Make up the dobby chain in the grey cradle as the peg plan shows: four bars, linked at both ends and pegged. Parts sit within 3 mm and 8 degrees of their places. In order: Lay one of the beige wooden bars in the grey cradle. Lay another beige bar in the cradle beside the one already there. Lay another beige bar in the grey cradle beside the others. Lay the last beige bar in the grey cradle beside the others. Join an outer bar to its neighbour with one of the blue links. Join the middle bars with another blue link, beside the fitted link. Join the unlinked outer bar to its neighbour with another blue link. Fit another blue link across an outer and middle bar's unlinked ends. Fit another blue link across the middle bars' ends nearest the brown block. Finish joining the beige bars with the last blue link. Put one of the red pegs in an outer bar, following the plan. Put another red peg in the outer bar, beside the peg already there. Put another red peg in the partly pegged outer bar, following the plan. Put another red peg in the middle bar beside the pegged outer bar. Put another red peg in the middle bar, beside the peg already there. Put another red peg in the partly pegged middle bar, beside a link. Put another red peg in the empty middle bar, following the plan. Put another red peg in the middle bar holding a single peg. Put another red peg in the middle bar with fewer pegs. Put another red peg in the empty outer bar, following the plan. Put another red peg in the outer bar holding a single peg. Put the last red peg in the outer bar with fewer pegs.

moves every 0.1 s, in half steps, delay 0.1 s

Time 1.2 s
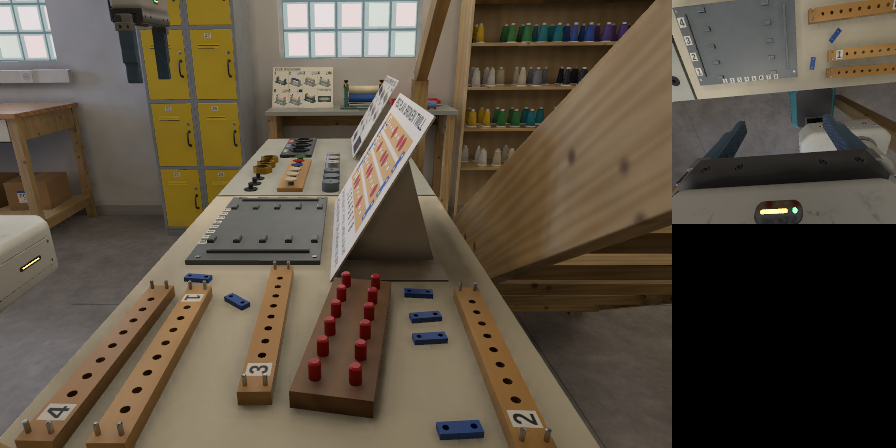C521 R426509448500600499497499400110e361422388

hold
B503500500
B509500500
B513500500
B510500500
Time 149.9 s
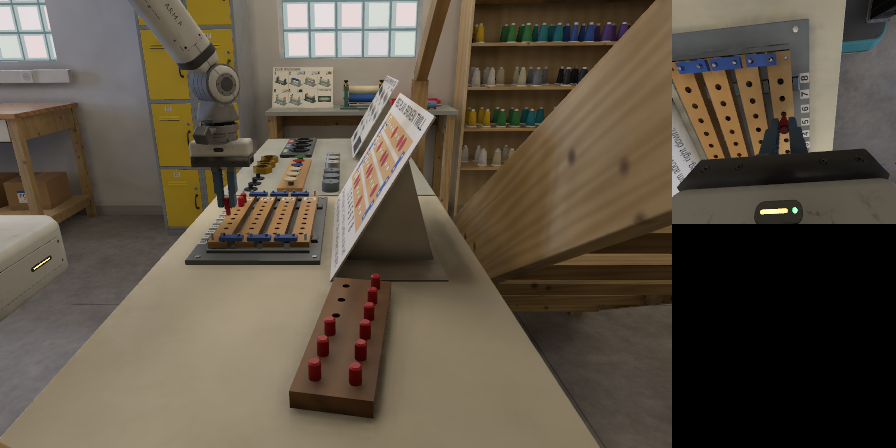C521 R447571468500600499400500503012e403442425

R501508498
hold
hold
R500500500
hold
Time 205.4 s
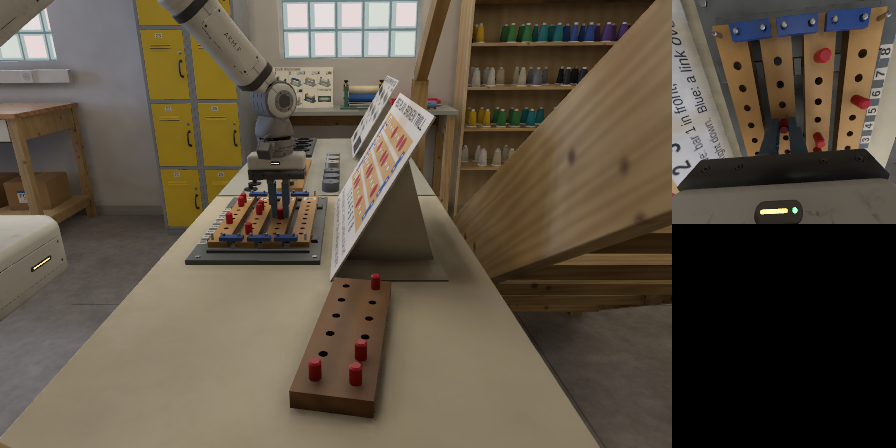C521 R473579474500600500400500503015e419457431

hold
hold
hold
hold
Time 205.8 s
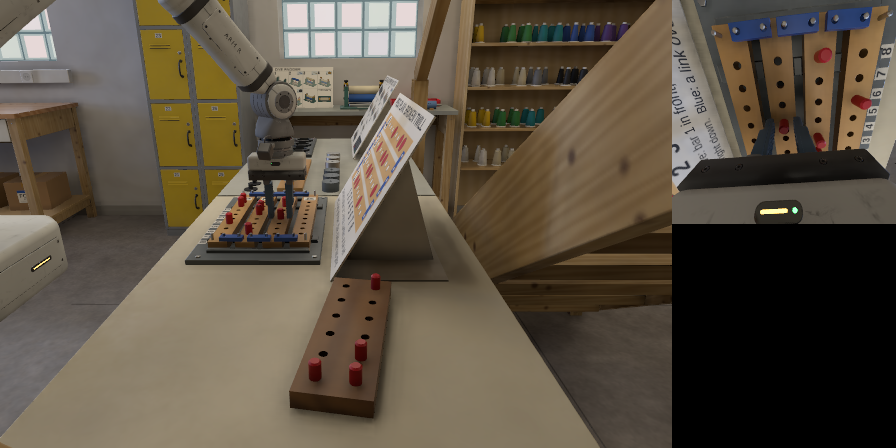C521 R473579474500600500400500503024e419457431

hold
hold
R501476496
R504454485
R515452451
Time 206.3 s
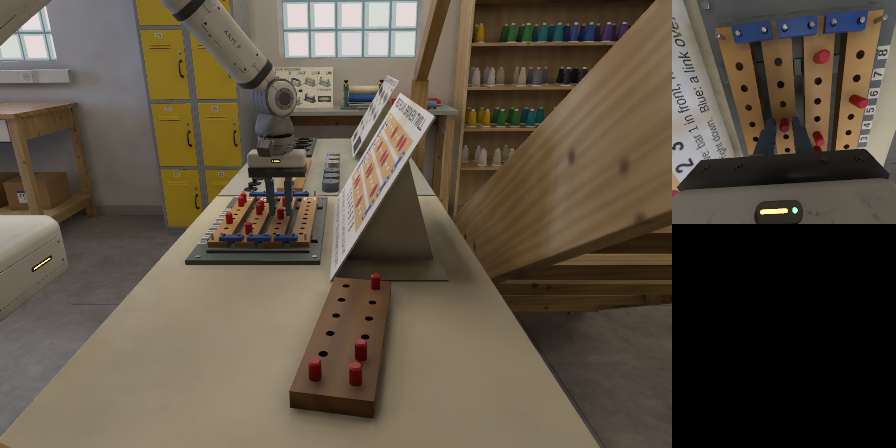C521 R473576473500600500400500503022e418456430

R525470414
R532486394
R533494390
R533498390
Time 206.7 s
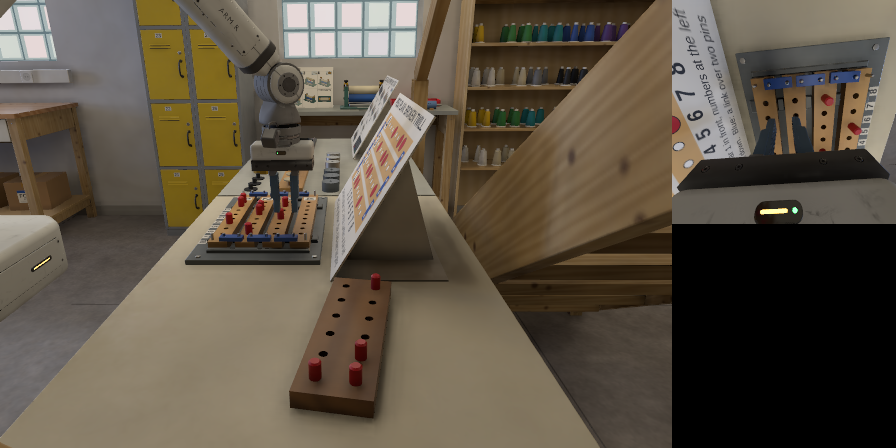C521 R478570455500600500400500503022e418450420

R533500390
R533500390
R533500390
R533498390
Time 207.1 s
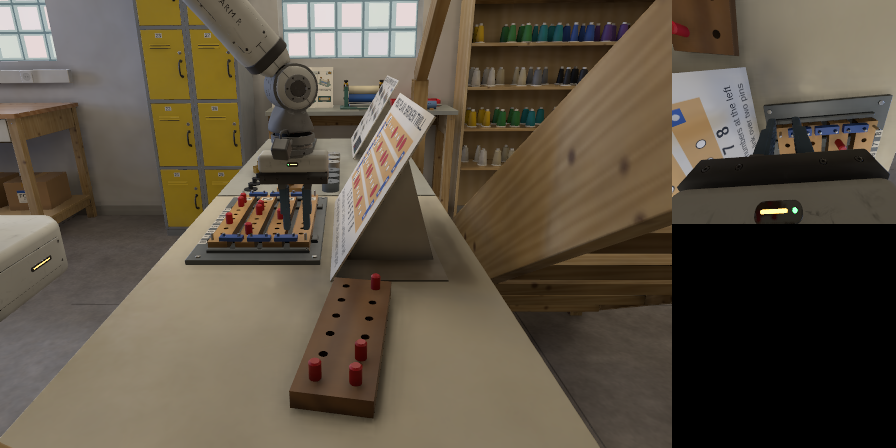C521 R485570432500600501400500503022e421447408

R533498390
R533500390
R533500390
R533500390
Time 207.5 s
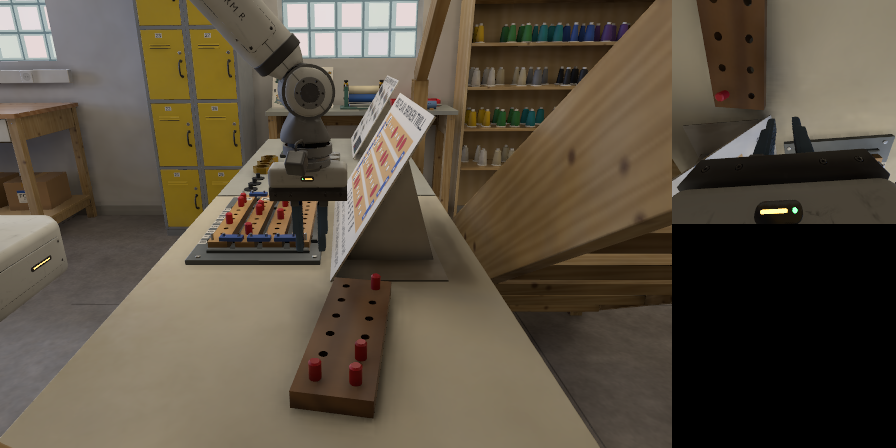C521 R492570409500600501400500503022e425447397

R533500390
R533500390
R535500391
R535498391
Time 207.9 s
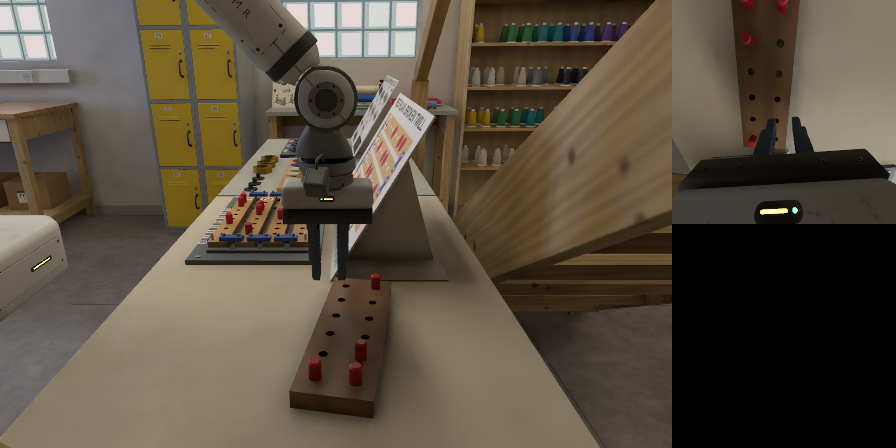C521 R499570385500600501400500503022e429449385

R531500393
R528502403
R523506420
R516510449
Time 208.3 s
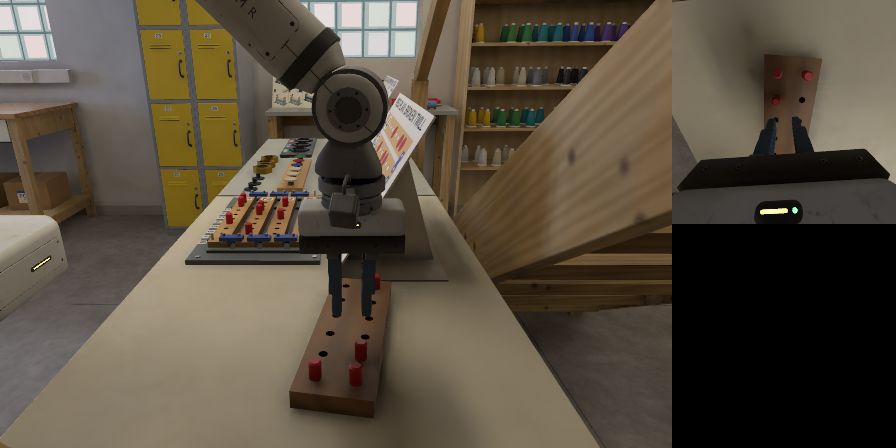C521 R506570364500600501400500503022e432453374

R507514478
R501512496
R500508500
hold
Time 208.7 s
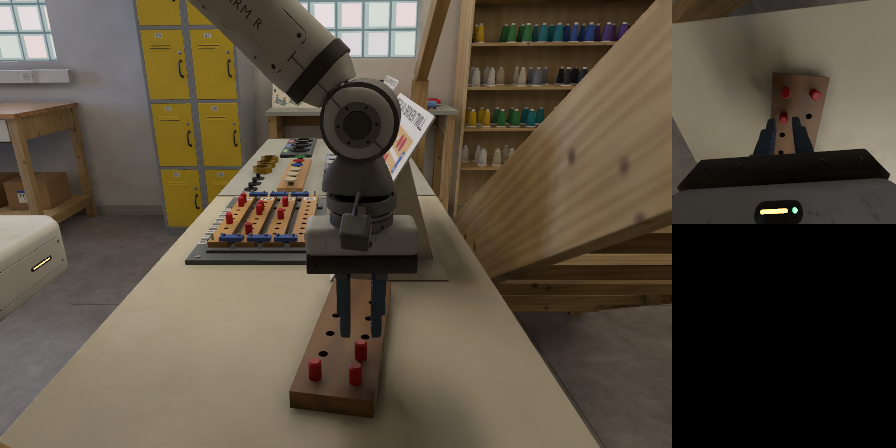C521 R507573359500600501400500503022e435456371

hold
hold
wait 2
R500514500
R500528500
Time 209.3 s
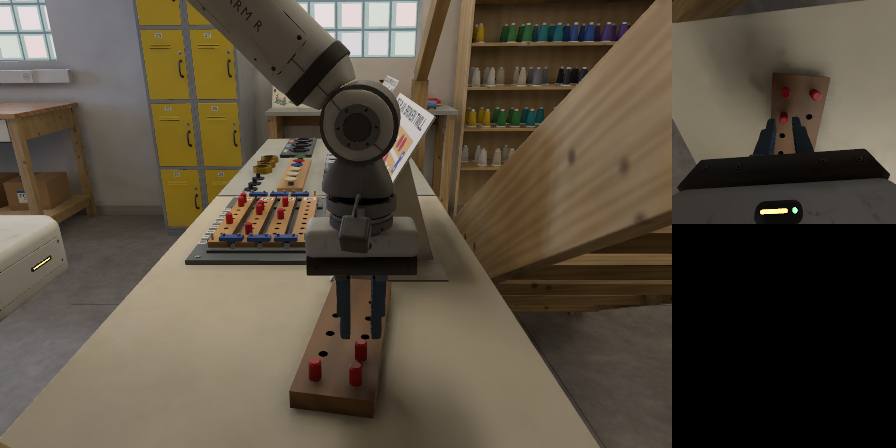C521 R507573359500600500400500503022e435456371

R500534500
R500528500
R500516500
hold
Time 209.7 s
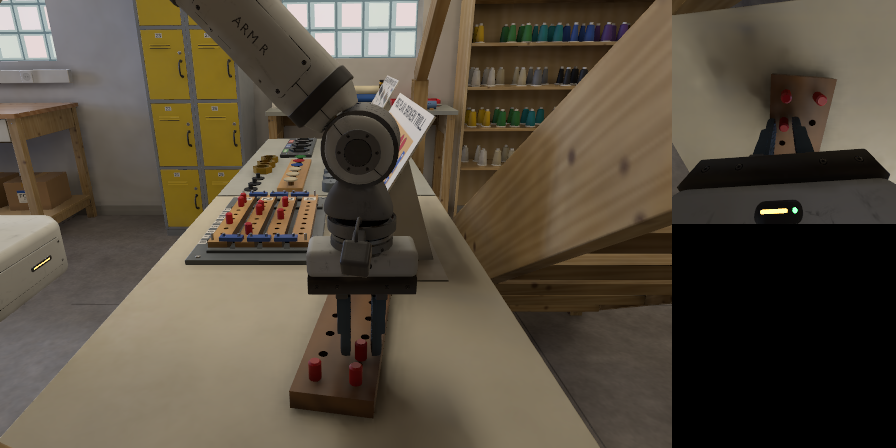C521 R507579359500600500400500503022e437459370

hold
R499498502500500500478
hold
R500500500
hold
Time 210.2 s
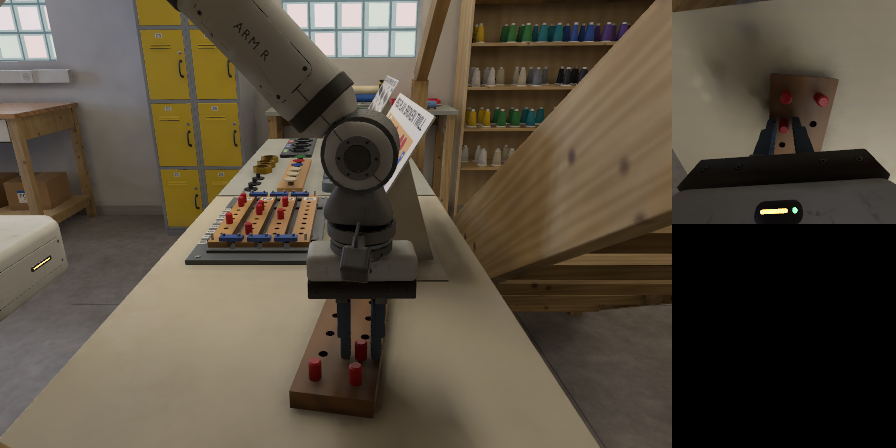C521 R507580359500600500400500503021e438460370

hold
hold
hold
hold
R500474500
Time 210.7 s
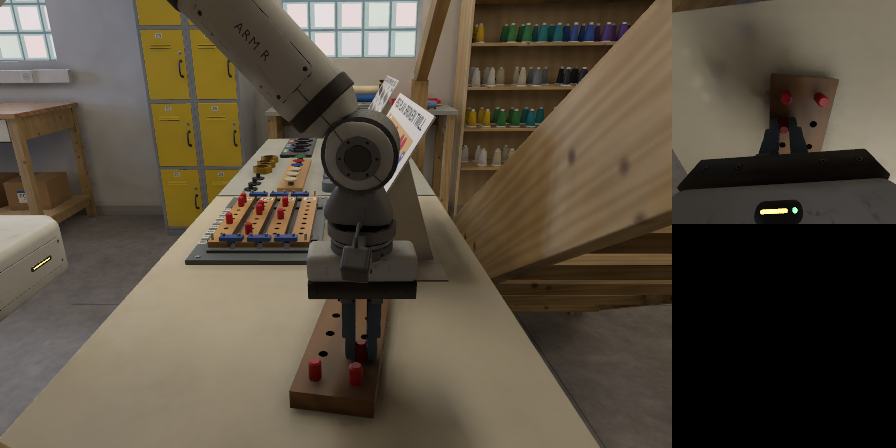C521 R507580359500600500400500503013e438460370

R498448506
R489430532
R479432562
R471452588
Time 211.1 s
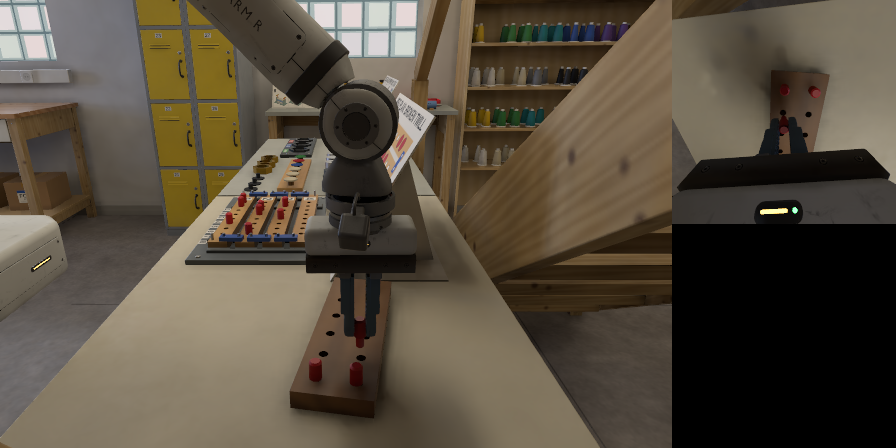C521 R506571362500600500400500503013e433455372

R466476602
R464492608
R465498609
R464500611
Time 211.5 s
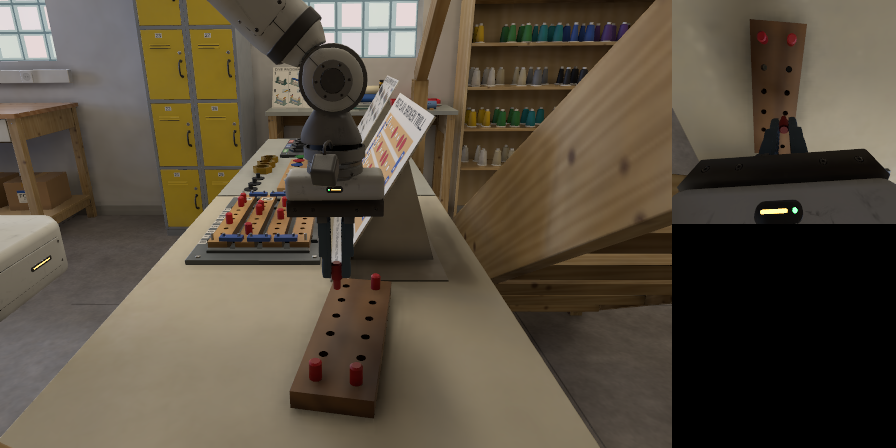C521 R500565382500600500400500503013e427447383

R464500611
R465500609
R465500609
R465498609
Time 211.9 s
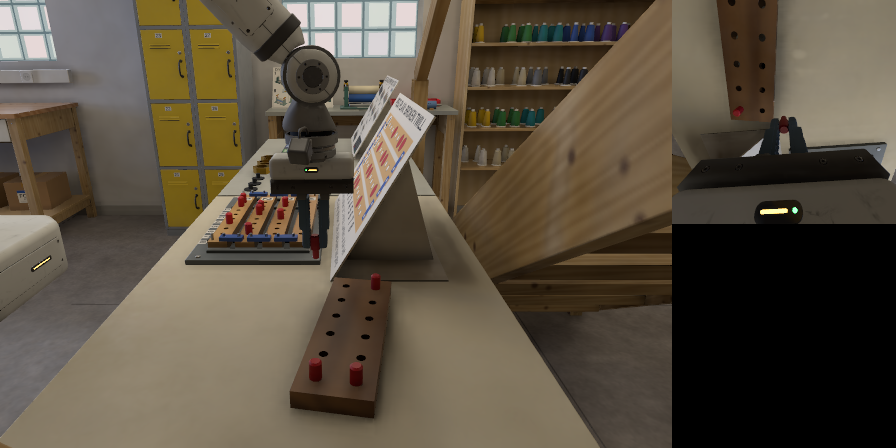C521 R492565405500600500400500503013e423445394

R462500609
R462500609
R465500609
R465500609
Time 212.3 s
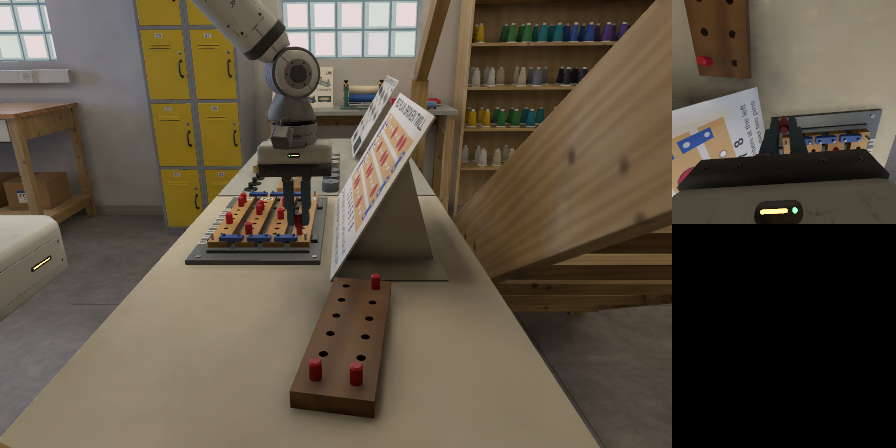C521 R485565428500600500400500503012e419444405

R464500608
R464502608
R466508607
R470520593
